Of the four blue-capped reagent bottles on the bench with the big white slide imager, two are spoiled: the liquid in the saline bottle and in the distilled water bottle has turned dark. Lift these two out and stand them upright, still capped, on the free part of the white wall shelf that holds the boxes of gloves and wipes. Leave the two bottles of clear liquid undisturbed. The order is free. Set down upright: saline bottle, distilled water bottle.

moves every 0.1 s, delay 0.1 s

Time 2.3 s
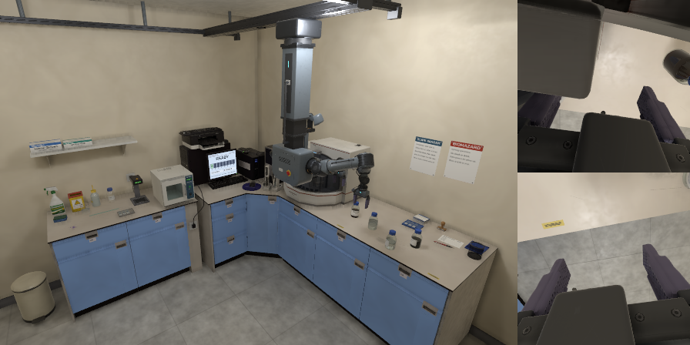C520 R693753740500600500558500418094e669643682 L683759859500600500558500418094e599733845

hold
B501496500
B502486500
B504472500
B507459500
B509449501
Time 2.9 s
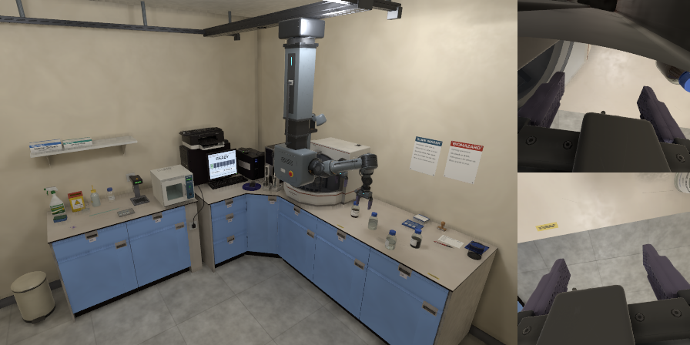C520 R699753734500600500558500418094e674643678 L689759854500600500558500418094e603733841

B509443501
B509442500
B509444500
B508449501
B507457501
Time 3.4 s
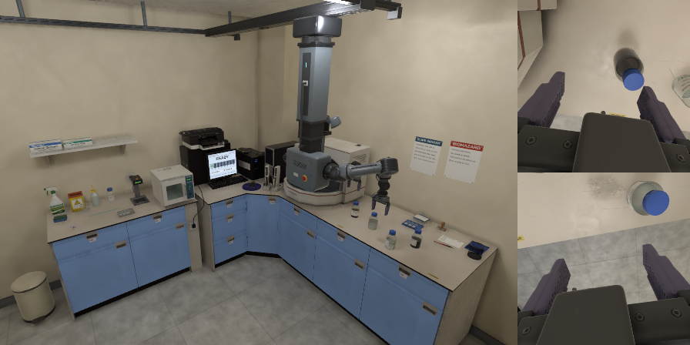C520 R722753712500600500558500419094e696643656 L711759831500600500558500418094e625733819

B505468500
B503482500
hold
hold
hold
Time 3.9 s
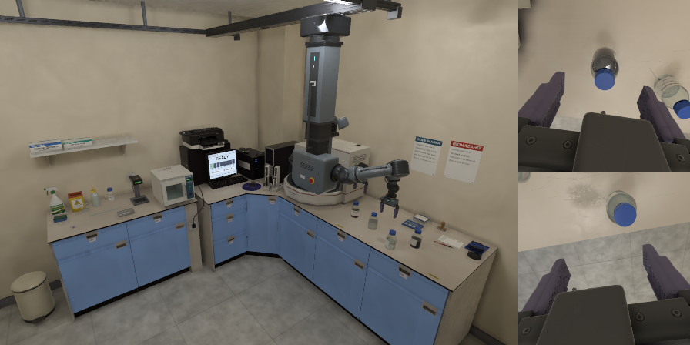C520 R730753703500600500558500419094e706643645 L720759823500600500558500419094e635733808

hold
hold
hold
R508501495502499497500 L495500497502502497500
R518501489505498494500 L490500493505505493500
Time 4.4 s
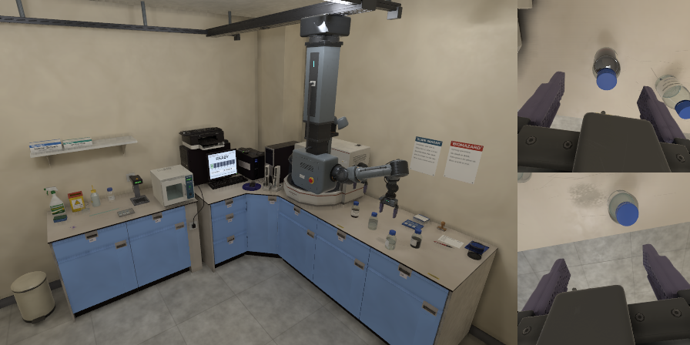C520 R730753704500600500558500419094e706643646 L719759823500600500558500419094e635733808

R525502484507498491500 L484503490506507490500
R530502482508497489500e477504476 L482506490507509489500
R532503481509497488500e478493484 L482510491507509488500
R534505480509497488500e480491487 L483513491507509487500
R533507480509497488500e485494491 L484515492506509487500
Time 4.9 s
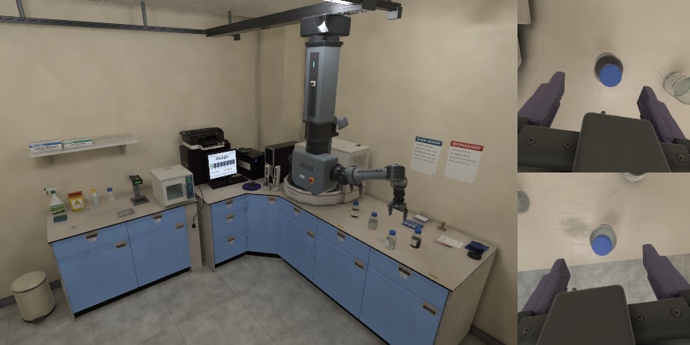C520 R746754694519597516563501422094e696647634 L710762818523597511545500411094e619746808

R532510481510497488500e489498493 L485517494506509487500
R532513482510497488500 L487518495505509486500
R530517484510497488500 L487520496505509486500
R528521487510496488500 L488520496504509486500
R525525490511496489500 L489520497504509485500
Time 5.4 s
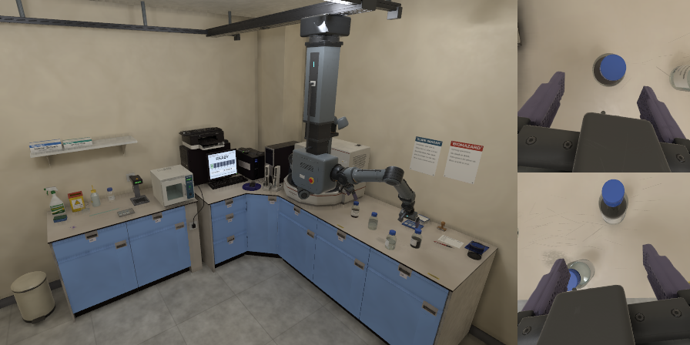C520 R763762684538586535568500426094e691649629 L703772814549586515528500404094e594757810

R522528492511497489500 L490521497503509485500
R518530495511497489500 L490521498503509486500
R515532497511497489500 L491521498502509485500
R512534500511497489500 L491521498502509485500
R509535502511497489500 L491522497501509485500
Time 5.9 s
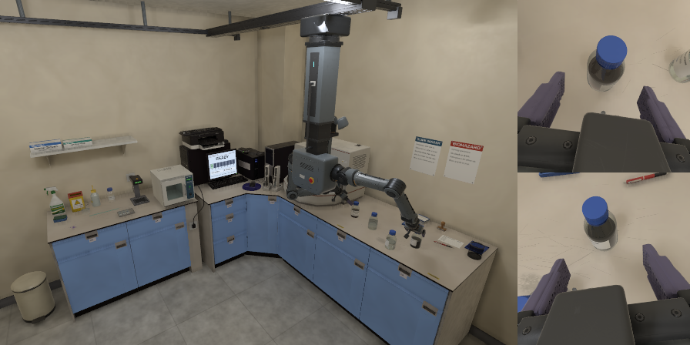C520 R774778681551568554573500431094e695667628 L697783813573568508511500401094e569759811

R506534504511497490500 L491520498501509485500
R503527504509498492500 L493516498501508488500
R501519502506499495500 L495511499500505492500
R502509501503500497500 L498506499499502495500
R501503500501500499500
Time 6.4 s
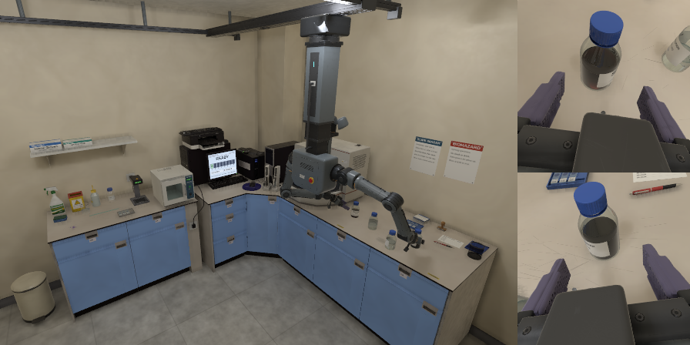C520 R777792683556550565576500435094e698691631 L693792812586551498498500400094e556756813

L500500500500500500500
R500500500
R500501502 L502501501
R506507512 L512508504
R513514523 L523515506
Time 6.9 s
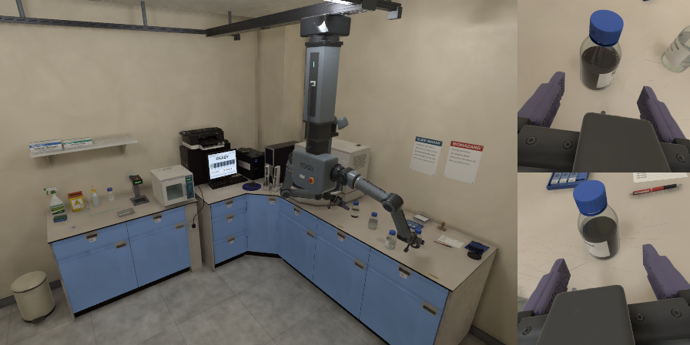C520 R777793683557550566576500435094e698693631 L694793812587550498498500400094e556756813

R520520531 L533520506
R524524532 L538524503
R524523529 L536523500
R521519525500500500460 L530518500500500500460
R515515519499500500460 L522514499500500500460
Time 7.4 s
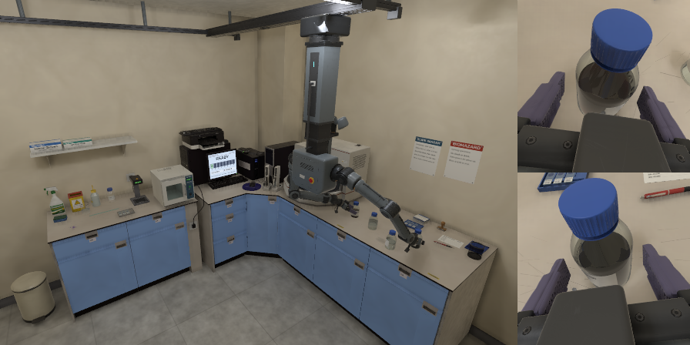C520 R788803698556550566576500435094e701709641 L711803814587550498498500400094e574759812

R510511513499501500460 L516511499500500500460
R506506506500501500500 L509506499
R502502502500500500460
R499501500500500500490 L499500501500500501460
R499501500500500501490 L499500501500500501460
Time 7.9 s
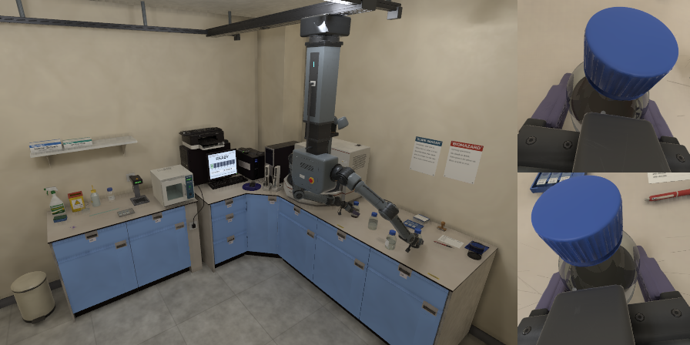C520 R793808704557550566576500435072e703716648 L719808813587550498498500400074e583758811

R499501500500500501490 L499500501500500500490
R499501500500500500500 L500500501500500500490
L500500501500500500490
hold
L499500500
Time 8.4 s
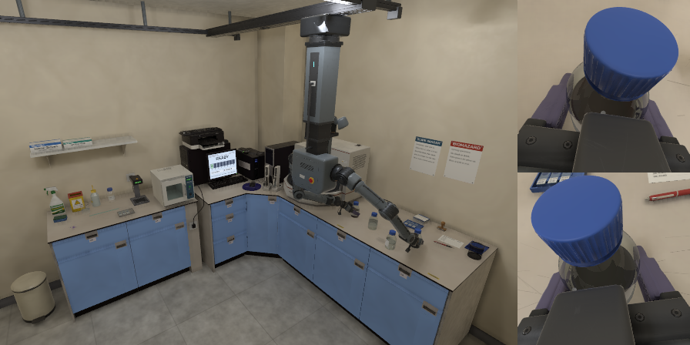C520 R793808704557550566576500435072e703716648 L719808814587550498498500400073e583758812

hold
hold
hold
hold
hold
L498500500
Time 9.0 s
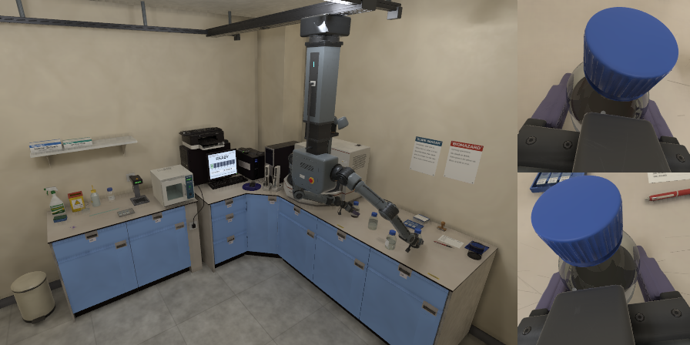C520 R793808704557550566576500435072e703716648 L719808814587550498498500400073e583758812

hold
hold
hold
R499488500 L499490500
R499473500 L499478500
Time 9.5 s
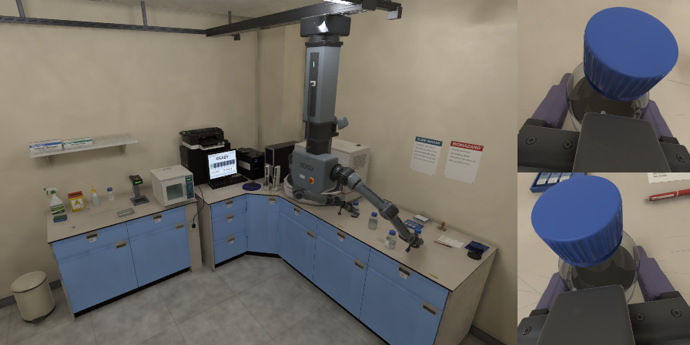C520 R793808704557550566576500435072e703716648 L718808814587550498498500400073e583758812

R503456500 L502465500
R503446500 L503456500
R500444503500497500500 L501452501
R497446506501495500500 L500454502500501500500
R496446510501494500500 L500454503
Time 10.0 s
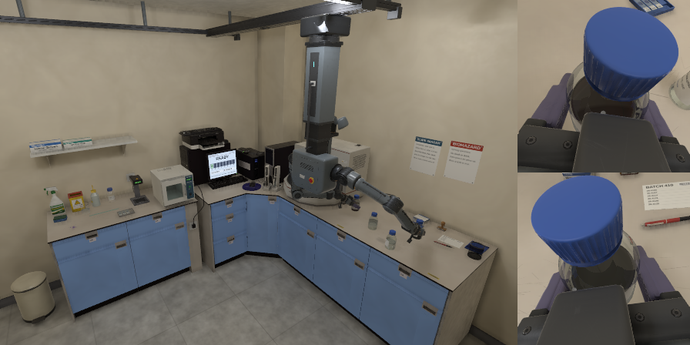C520 R792786705556551566576500435072e702698637 L718789814586550498498500400073e580758813

R495446512500493500500 L500453504
R493447514500493499500 L500454505500501499500
R491449517501493499500 L499454505
R489450521501493500500 L498454507500501500500
R488451523500493500500 L498454507
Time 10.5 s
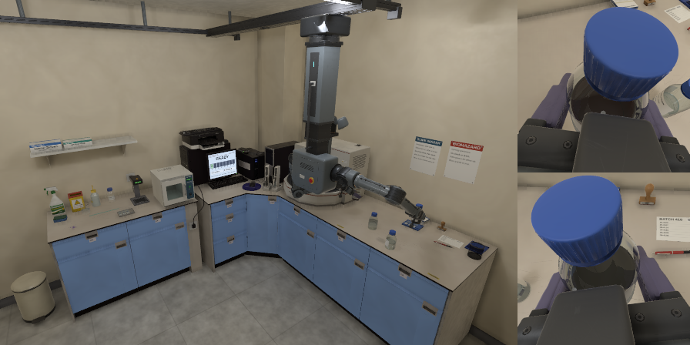C520 R788757712548550572584500445072e699679630 L717764816587550497496500400073e582757817

R486453526500493500500 L498454508500501500500
R485455528501493500500 L497455510
R484457530501494500500 L497455511500501500500
R483458531500494500500 L497455511
R482459532500493500500 L496455512500501500500e535483517
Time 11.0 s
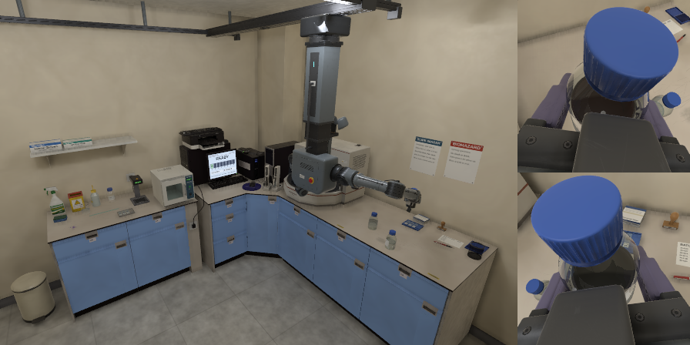C520 R779732726538550578590500456072e696670628 L714740820586550496495500400073e594754820

R482460532501493500500e503506502 L495455513e530474539
R481460532501493500500 L495456515500501500500e521464558
R481459533500493500500 L494456516e513455565
R482460532500494500500 L494457515499502501500e506449563
R482460532500494500500 L494457515e501445558
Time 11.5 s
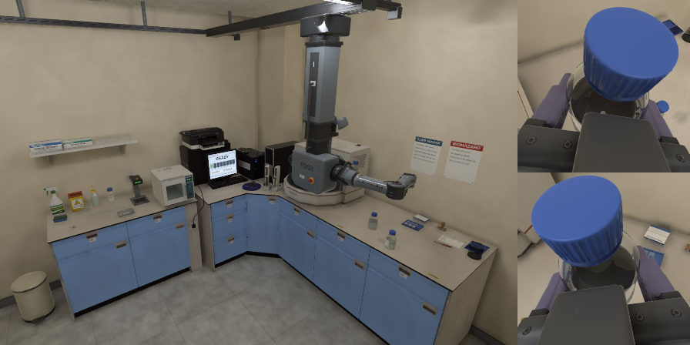C520 R769710744528550582595500468072e699673630 L711716828587549495494501400073e607738842

R482460532500495500500 L494456515e497444551
R482460532501496500500 L494456515e494443543
R483460532 L494456515e491443536
R483460532 L494456516e488443530
R483460532 L493455516e485444525
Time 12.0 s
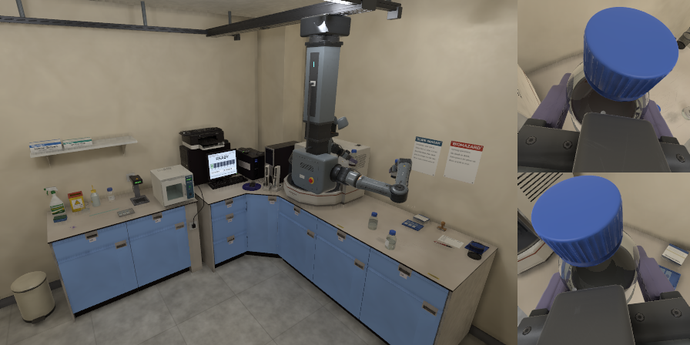C520 R759689762521550584597500475072e711681642 L707692835586550493492500400073e605708868

R483460532 L493455515e483446520
R483460532 L493456515e482448515
R482460531e519477538 L494456515e482451511
R482459531 L493456515
R483460531e508459527 L493456514e481454503
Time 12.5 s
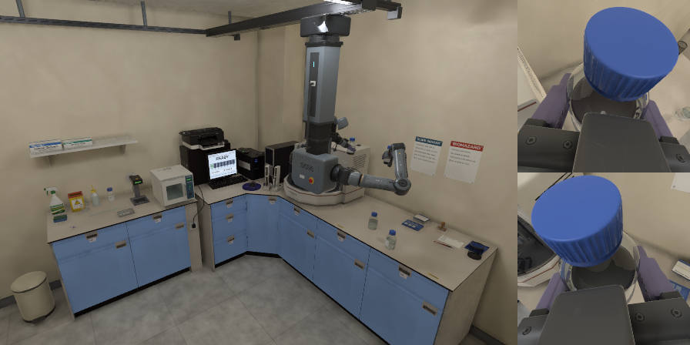C520 R749667779521550584597500475072e724677664 L704668844586550493492500400073e596678878

R483461531e502452521 L494458513e476450502
R484461528e499455522 L493459515e481457498
R487470523e499468520 L495469511e486469496
R491479515e498478514 L497478507e490480497
R496489507e498489506 L499489503e495491499
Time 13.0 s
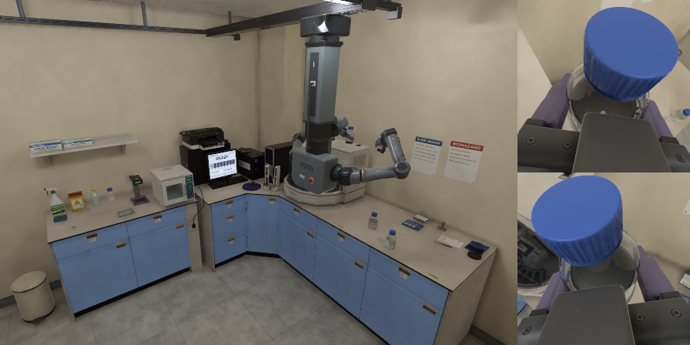C520 R740647795521550584597500475072e726656678 L700647851586550493492500400073e587656878

hold
L500499500
hold
R500499500
hold
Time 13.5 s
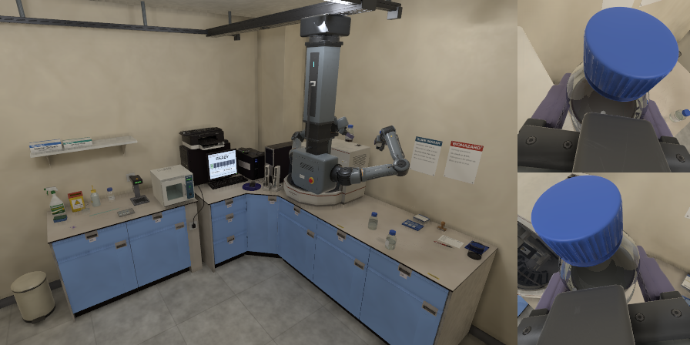C520 R739645797521550584597500475072e726653680 L700645851586550493492500400073e586654878

L501499500
hold
hold
hold
B499502501
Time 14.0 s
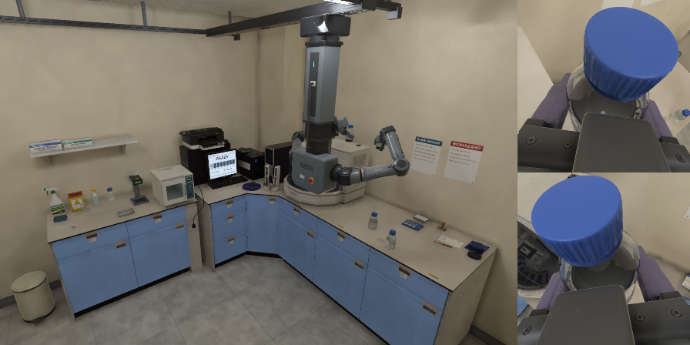C520 R739645797521550584597500475072e726653680 L700645851586550493492500400073e586654878

B495507505
R500499501 L500499501 B489514511
B484521517
B479527522
B474532526
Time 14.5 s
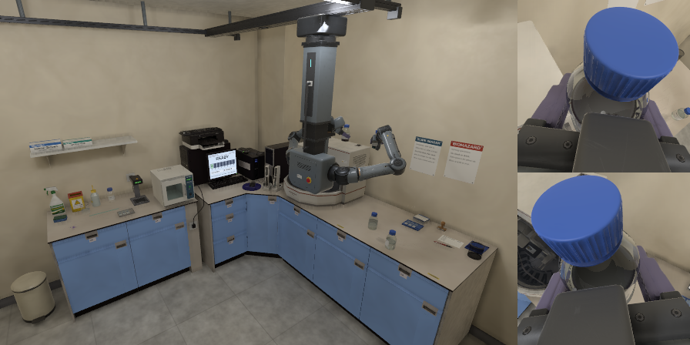C520 R730645804518550585598500478072e721653686 L690645857586550496495500400073e575654879

B469538530
L499499500 B465543534
B463546537
B460549540
B458551542
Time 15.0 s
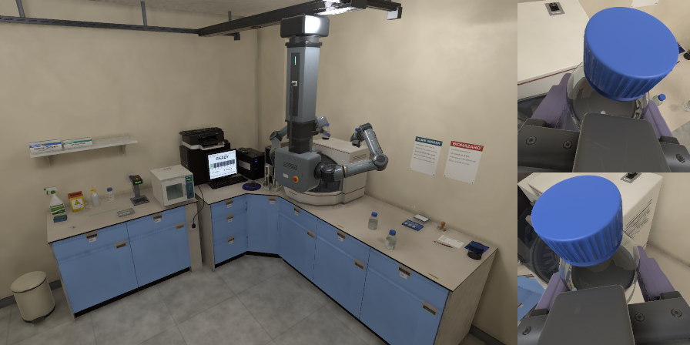C520 R699645823509550586599500489072e699653708 L653645871586550505506500400073e531654882

B457551543
B457552543
B458552542
B459550541
B461547539
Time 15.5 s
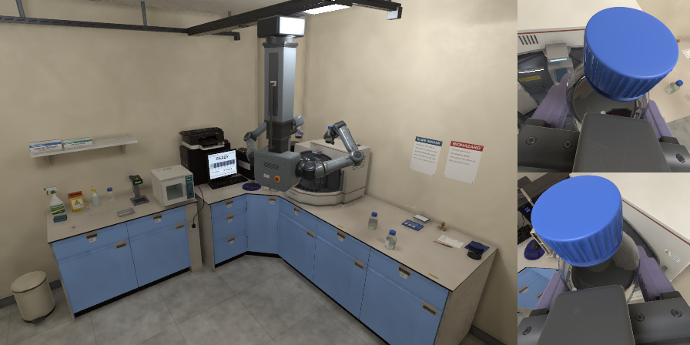C520 R643645848494550586600500507072e667653733 L589645887584550520524500403073e473654876

B464544536
B467541533
B471536529
B476530525
B481524520
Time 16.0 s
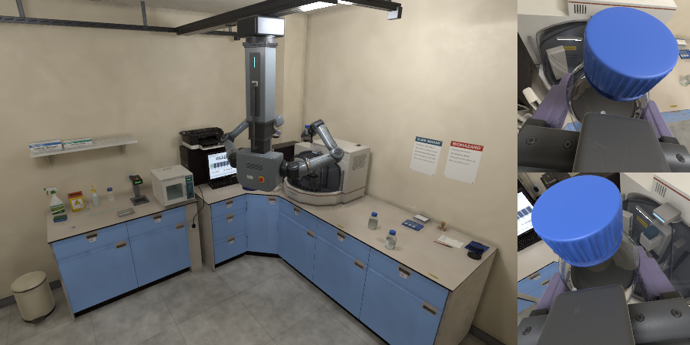C520 R597645860482550585598500520072e637653749 L539645891580550532537500407073e425654865

B486518514
B491511509
R501498500 B497505504
B499505503
B499512508
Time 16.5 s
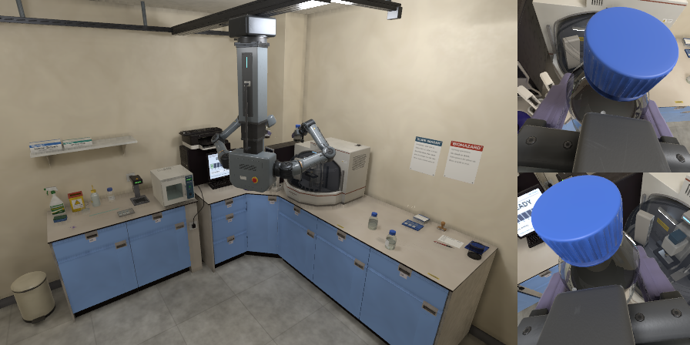C520 R581645862478550584597500525072e626653753 L521645891579550536541500409073e409654859

B497522515
B495531520
B494539525
B493545530
B492551535
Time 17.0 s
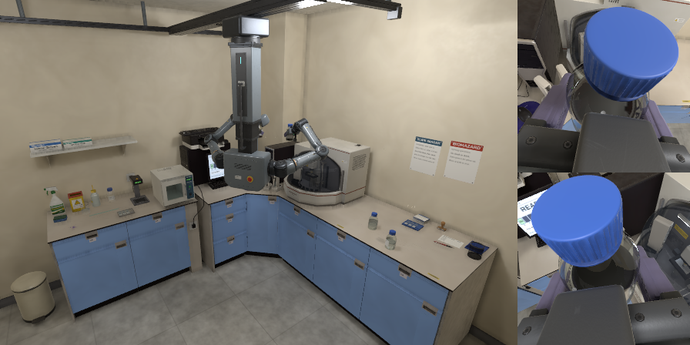C520 R561645872473550582595500531072e613653766 L500645897577550540547500412073e389654858

B491557539
B490562541
B489564543
B489566545
B489567545
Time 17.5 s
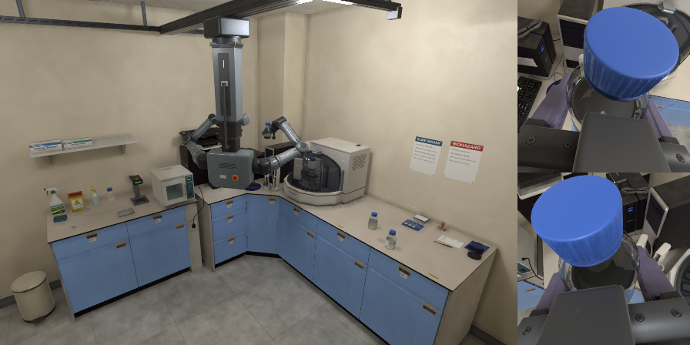C520 R510645889461550577589500545072e577653793 L445645905570550552560500420073e342654850

B489566544
B489564543
B489561542
B490558540
B492553536
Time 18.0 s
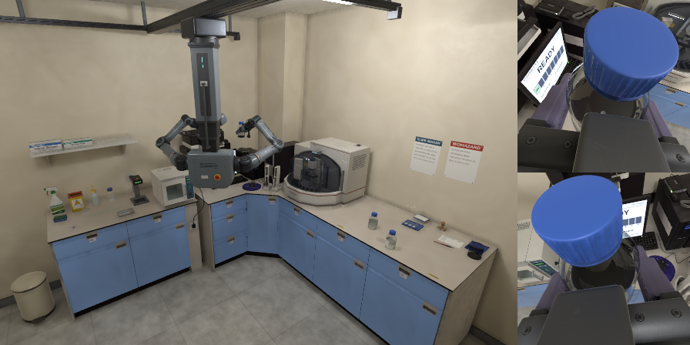C520 R449645899448550569580500560072e532653816 L383645904560550563572500431073e290654832

B493547532
B494540527
B495533522
B496524516
B498516510
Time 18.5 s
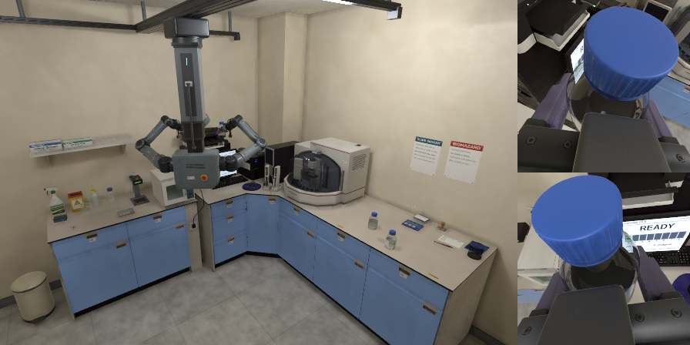C520 R407645900440550563573500569072e499653827 L340645897552550569580500440073e258654814

B499507505
B501504503
B504509507
B508518513
B511527519
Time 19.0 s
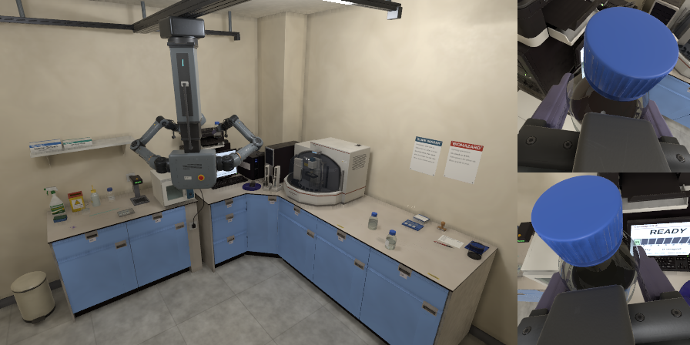C520 R398645901439550561571500571072e491653830 L331645895550550571582499442073e250654811

B514535524
B516542529
B518547533
B520553537
B521557540
